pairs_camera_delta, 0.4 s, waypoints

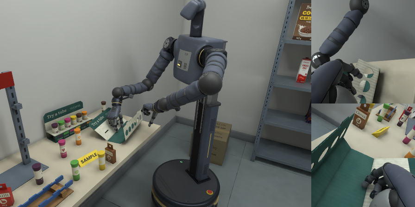R -221 149 1379, 21 93 30, -35 36 -86, 34, tips 11 13 124, 15 81 125, 7 43 75, -10 40 66, -21 39 59. L -48 90 1327, -40 76 50, 30 63 -71, 57, tips 15 2 124, 15 -96 125, 6 -44 74, -9 -41 66, -21 -39 60. Base. Camera 1502, 4 -92 -39

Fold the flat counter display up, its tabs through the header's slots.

R: position x=+14 y=+8 z=+0 rotation rx=-0.8 ry=+3.2 rz=+0.7 grip=-1 thumb thumb_x=+7 thumb_y=+1 thumb_z=+1 index index_x=-1 index_y=+1 index_z=+0 middle middle_x=+0 middle_y=+0 middle_z=-1 ring ring_x=+0 ring_y=+0 ring_z=+0 little little_x=+0 little_y=+0 little_z=+0 | L: position x=-1 y=+0 z=+0 grip=+1 thumb thumb_x=+0 thumb_y=+0 thumb_z=+0 index index_x=+0 index_y=+0 index_z=+0 middle middle_x=+0 middle_y=+0 middle_z=+0 ring ring_x=+0 ring_y=+0 ring_z=+0 little little_x=-1 little_y=+0 little_z=+0 | base forward=+0 left=+0 turn_left=+0.0
